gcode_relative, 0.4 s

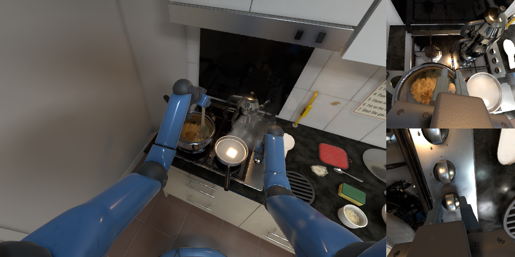R 582 -359 90, 0 0 -100, -42 -91 0, 34. L 728 -61 365, 52 -44 -74, -64 -77 1, 14. Base. Head 0 50. Camera 107 0 911, 64 0 -77, 0 -100 0

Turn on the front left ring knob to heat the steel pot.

T1 G91 G1 X-0.2 Y-0.2 Z-2.3
T2 G91 G1 X0.0 Y0.0 Z0.0 A0.0 B0.0 C0.0 S0.2
